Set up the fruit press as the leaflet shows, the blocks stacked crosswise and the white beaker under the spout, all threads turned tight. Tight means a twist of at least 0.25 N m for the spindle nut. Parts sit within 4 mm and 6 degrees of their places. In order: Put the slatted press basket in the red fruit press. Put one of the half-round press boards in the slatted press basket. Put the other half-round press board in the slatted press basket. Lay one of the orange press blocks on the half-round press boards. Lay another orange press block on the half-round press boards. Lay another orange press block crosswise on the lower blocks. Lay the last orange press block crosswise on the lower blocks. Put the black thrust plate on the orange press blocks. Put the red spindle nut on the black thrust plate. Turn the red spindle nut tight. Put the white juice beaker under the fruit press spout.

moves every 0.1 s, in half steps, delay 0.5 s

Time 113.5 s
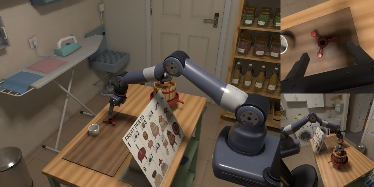C532 R456710545469594514542500591087e537615497

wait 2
R496516499
R489536501
R485556502
R484564504
R486564505
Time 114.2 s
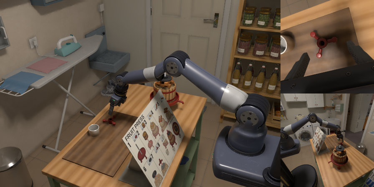C532 R456710546469594514542500591087e537615497

R490552506
R495534505
R498516501
R500506500
hold
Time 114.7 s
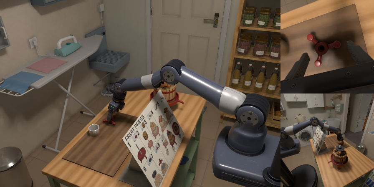C532 R452725547469594514542500591087e534629499

hold
R502498501500500500460
R502498501500500500460
R502498499500500500460
R502498499500500500460
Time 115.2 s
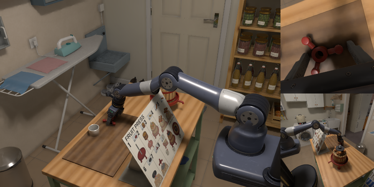C532 R451730547469594514542500591087e533635500

R500498500500500500460
R500498500500500500490
R502498501500500500490
R502498499500500500490
hold
hold
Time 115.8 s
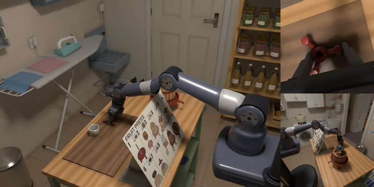C532 R451730547469594514542500591064e533635500

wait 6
R502490499
R502482499
R504466501
R510454503
R524442511
R540432519
R559428528
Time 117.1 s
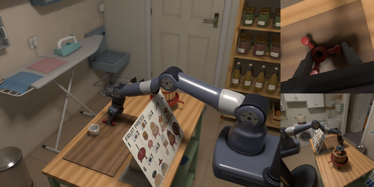C532 R451729547470594514542500591064e533634499

R573424536
R584422541500502500500
R587422540
R586422542500500500500
R588420542
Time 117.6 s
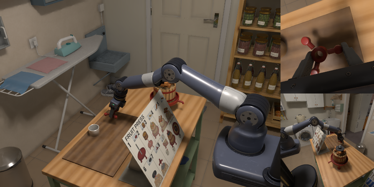C532 R457716550469594514542500591064e538618501

R588422542500500500500
R586424542
R588426542
R592426543500502500500
R592430543
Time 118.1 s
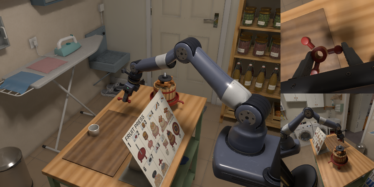C532 R480695561469594515543500590064e554597503

R596432544
R596438544502500501500
R598444545
R590454543
R577460537
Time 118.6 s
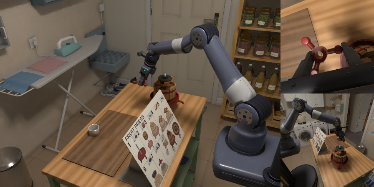C532 R503675573469594515543500590064e570584504

R555474525498500499500
R536484514
R517492507
hold
hold
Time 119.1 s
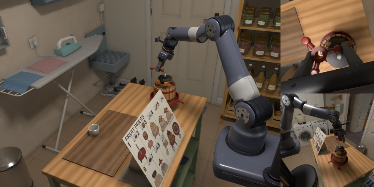C532 R528661585468594515543500590064e583578505

hold
hold
R501510498499502502500
R501522498
R500534500
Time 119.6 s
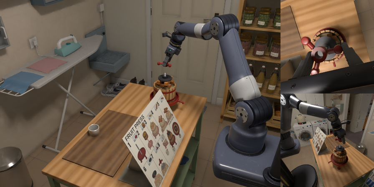C532 R534658588469594515543500590064e585578505

R498540499502500501500
R499538498
R501528498
R502520499
R502516499
R501512498
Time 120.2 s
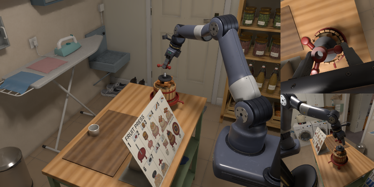C532 R534664588468594515544501590064e585580507

R501510498
R500504500
hold
hold
R503502497500524500500
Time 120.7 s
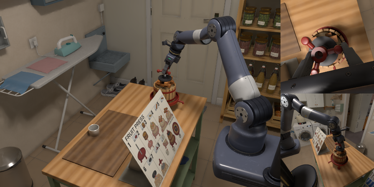C532 R534671588468593515544500590064e584582509

R507500496499550502500
R508500492499568502500
R509500490499576502500
R509500490499580502500
R507500488498580501500
R505500489498572501500
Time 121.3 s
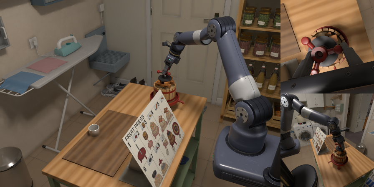C532 R534672588470593519555500584064e584580507

R503500488498558501536
R502500492499534502500
hold
hold
hold
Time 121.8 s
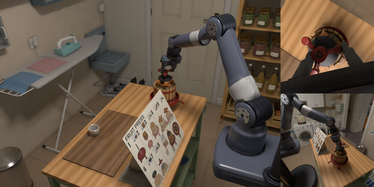C532 R536672586490593535596500527064e580577501

hold
R499498502
R491498516498500499500
R487498532496496499500
R503498551498494499500
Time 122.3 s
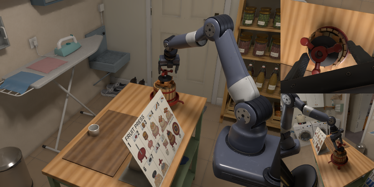C532 R537672585497593537600500507098e578577500

R529498562500492500500
R561500552500490500500
R584498533500488500500
R592500498500488500500
R584498467502488501500
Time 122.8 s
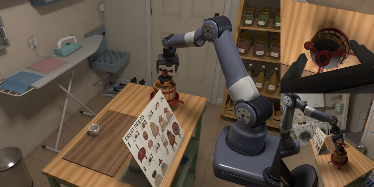C532 R535672590497594535600500509100e577582505

R555498434502488501500
R526500418501488498500
R488500414499488498500
R454500425500488500500
R426500451500490500500
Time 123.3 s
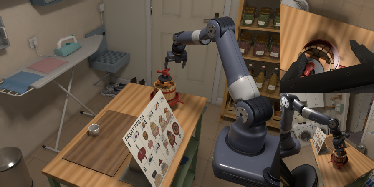C532 R553672598493594534598500519100e587578506

R412500482498490499500
R410502519498488499500
R420500551499486502500
R448500579499488502500
R483500593500488500500
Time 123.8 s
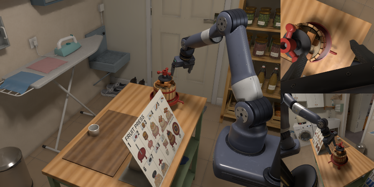C532 R552672578490593534596500529100e587571495

R522500589502488501500
R554498577501490502500
R578498548501490502500
R591498516502488501500
R586498480502488499500
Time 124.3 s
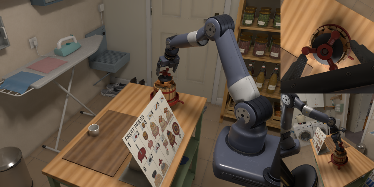C532 R532673590487594531592500540100e578583507

R568500448500488500500
R537500423500488500500
R505500412501490498500
R466500418501488498500
R437500435500488500500
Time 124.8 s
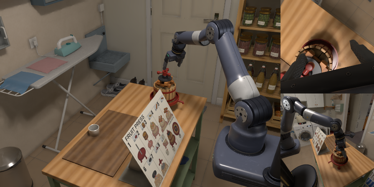C532 R549673603482594530587500550100e588583512

R414500466500488500500
R407500500498488499500
R415500537498488499500
R434500567499488502500
R468500587499488502500
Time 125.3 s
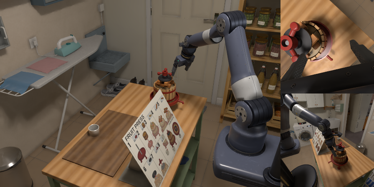C532 R551673583480594529581500559100e589573499

R502500592500488500500
R540500583502490501500
R566500563502490501500
R583498529502488501500
R588498497502488501500
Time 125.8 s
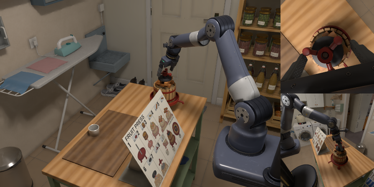C532 R530674591477594525574500568100e579585510

R575500458502488501500
R552500431500488500500
R517498413500488500500
R484498415500490500500
R447500428500488500500
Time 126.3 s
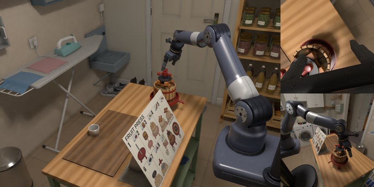C532 R544674607474594523566500575100e587589518

R422500452498488499500
R415500483498488499500
R425500511500490500500
R441500528500492500500
R458498534499494502500
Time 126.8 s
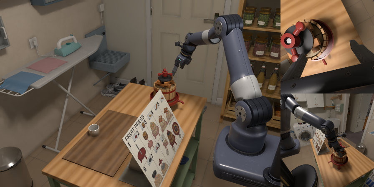C532 R550674588471594521558500582100e590577506

R477498531499496502500
R487498524502496501500
R494500513502498501500
hold
hold
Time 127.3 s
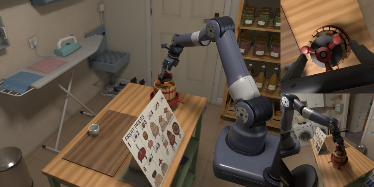C532 R530675588470594517550500587100e581584510

R502498499
R505498497
R515498490500496500500
R526496482500492500487
R530496479
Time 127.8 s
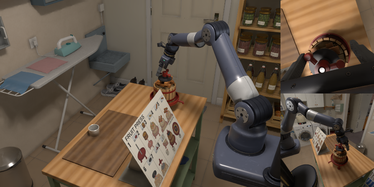C532 R527675593469594517548500588100e580587513

R529498479500498500460
R518498486500500500460
R508498494500500500460
R502498499500500500460
R502498501501500498460
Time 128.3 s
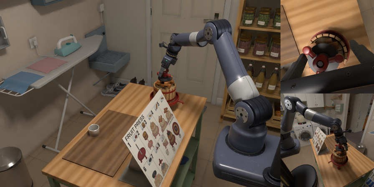C532 R532674590469594516545500590090e582584511

R502498501501500498490
R502498501500500500490
R502498501500500500490
R502498501500502500500
R502498499500512500500
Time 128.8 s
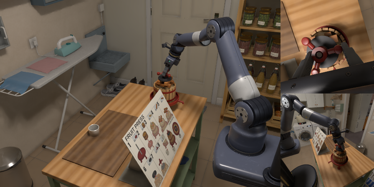C532 R534674588469594515544500590064e583583510

R504498499500524500500
R505500497500534500500
R507500498500540500500
R505500497500538500500
R505500497500532500500
R504500499500520500500
hold
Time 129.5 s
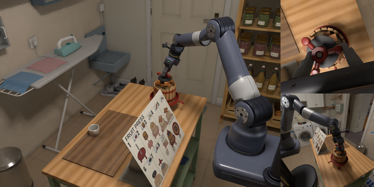C532 R534674588471594519555500584064e583581508

hold
R502500501500504500518
hold
hold
hold
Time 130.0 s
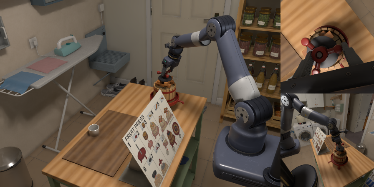C532 R535674587477594526573500568064e582580506

hold
hold
hold
R501498498
hold
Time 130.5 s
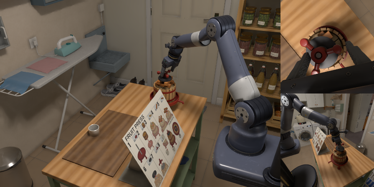C532 R535675588477594526574500567082e582580506

hold
R501492496
R504484493
R507472489
R507464488
R497458479
R481460470499498502500
R455472459501494502500
R432486451501492502500
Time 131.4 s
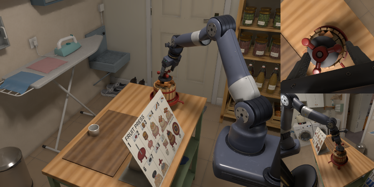C532 R536672587477594526574500567082e583578504

R412502441501490502500
R403514437503488503506
R401526436503488505500
R401532436503490505500
R405538437503490505500
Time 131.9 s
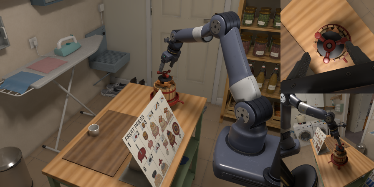C532 R529664579475593526573500569082e582574497

R407542438503488505500
R409546438503488505500
R409548438503488505500
R411552439501488504500
R413554439501490504500
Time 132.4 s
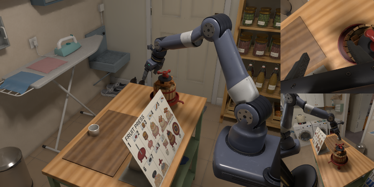C532 R503669563470592526566500576088e570576492

R413554439503490505500
R413554437503488505500
R414554435503488505500
R413552437503488505500
R415550438503488505500
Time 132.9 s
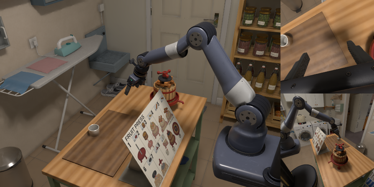C532 R478683546464590524557501582088e555586490

R414550435501490504500
R422542442501490504500
R435534449501492504500
R454522465501494504500
R473514478501496502500
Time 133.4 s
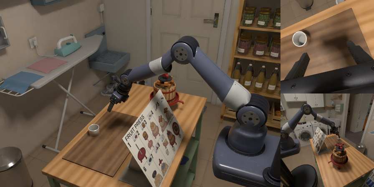C532 R454698529459588522548500588088e539600485

R488504491
hold
R502498501
hold
hold
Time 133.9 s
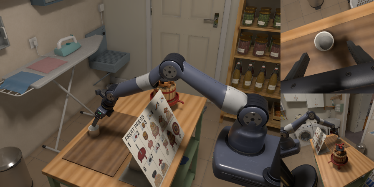C532 R436708516455587520541500591088e530613480

hold
R503498503
R505498503
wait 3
R493516502
R486536507500498500500
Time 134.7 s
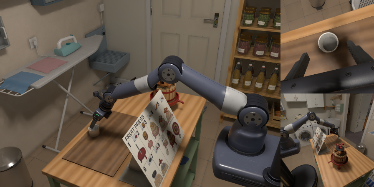C532 R435709516455587520541500591088e530613480

R479558509
R476564512
R478560511
R485548508
R493530504
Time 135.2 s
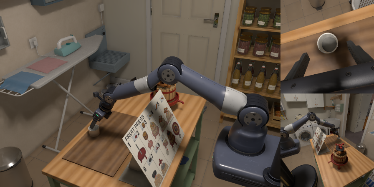C532 R433713517455587520540500592088e528618481

R497512503
R499502502
hold
hold
R501496498502500501460
